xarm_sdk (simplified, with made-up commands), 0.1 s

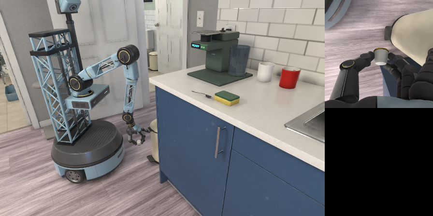R 482 -27 296, 15 14 -98, 76 62 21, 35, tips 0 -23 177, 30 126 155, 0 35 181, -30 22 175. Camera 988 -1391 1319, -18 88 -45, 98 19 -3
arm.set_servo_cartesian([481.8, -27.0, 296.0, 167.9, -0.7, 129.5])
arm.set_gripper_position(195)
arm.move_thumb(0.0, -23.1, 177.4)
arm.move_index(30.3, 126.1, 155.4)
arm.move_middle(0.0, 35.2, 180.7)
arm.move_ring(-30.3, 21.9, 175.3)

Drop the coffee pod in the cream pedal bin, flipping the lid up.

arm.set_servo_cartesian([487.6, -22.2, 322.9, 166.3, -0.6, 129.6])
arm.set_gripper_position(113)
arm.move_thumb(0.0, -13.4, 174.0)
arm.move_index(30.3, 126.6, 154.8)
arm.move_middle(0.0, 28.1, 180.2)
arm.move_ring(-30.3, 17.3, 173.8)
